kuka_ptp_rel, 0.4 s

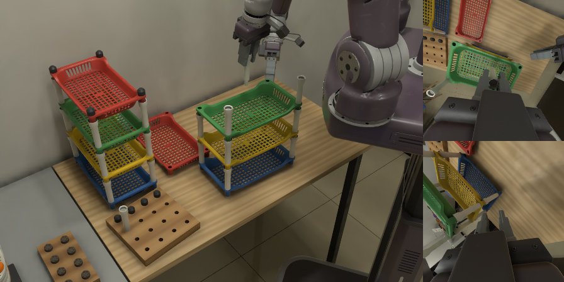R joints 37 57 42 62 32 53 -75, 363 -297 189, -10 61 -79, 14 -78 -61, 25. L joints -43 14 52 73 -6 31 21, 389 -105 372, 16 -8 -98, -45 -89 0, 22. Torso joints 945. Base. Camera 67 1008 1037, 28 -71 -64, -94 -35 -2

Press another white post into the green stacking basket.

R: PTP_REL {A1 -0.07, A2 -0.09, A3 0.06, A4 0.08, A5 0.06, A6 -0.08, A7 0.00}
L: PTP_REL {A1 -9.91, A2 10.90, A3 -4.21, A4 -9.50, A5 -2.44, A6 3.53, A7 11.63}
L: GRIP(0.3)
